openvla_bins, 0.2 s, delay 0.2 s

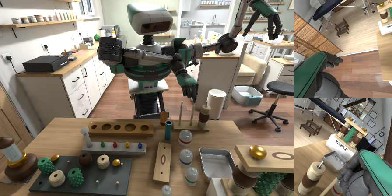R 220 12 678, 20 96 21, 21 17 -96, 0, tips 21 44 80, 18 47 124, 6 43 74, -10 40 66, -23 38 60. L 498 -282 645, 2 86 51, -45 -45 77, 96, tips 15 12 123, 21 -106 124, 4 -106 125, -13 -107 122, -28 -104 102. Base. Camera 530, -2 -86 -51

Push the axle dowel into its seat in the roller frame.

128 129 128 128 128 128 0 128 128 128 128 128 128 128 128 128 128 128 128 128 128 128 128 128 128 128 128 128 255 128 128 128 128 128 128 128 128 128 128 128 128 128 128 128 128 128 128
